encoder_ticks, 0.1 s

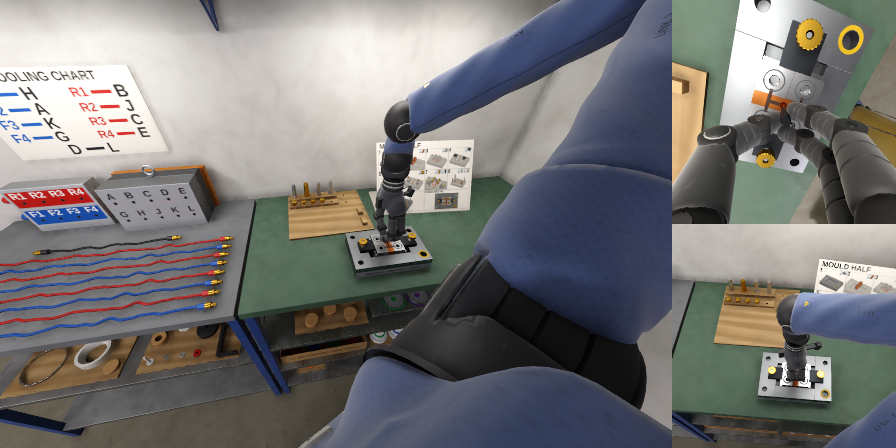R joints 4 125 -23 137 -54 15 -29, 394 -560 99, -5 2 -100, -94 33 6, 0, tips 0 -14 176, 15 13 179, -15 3 175. Torso joints 664. Base. Head -44 40. Camera 114 -67 609, 55 -52 -65, -69 -72 0
2091,3474,1787,3601,1431,2215,1716,0,0,-14,176,15,13,179,-15,3,175,664,0,0,2048,1552,2504

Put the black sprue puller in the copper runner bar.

2080,3473,1791,3599,1426,2210,1716,0,0,-6,173,15,1,174,-15,3,175,664,0,0,2048,1553,2504
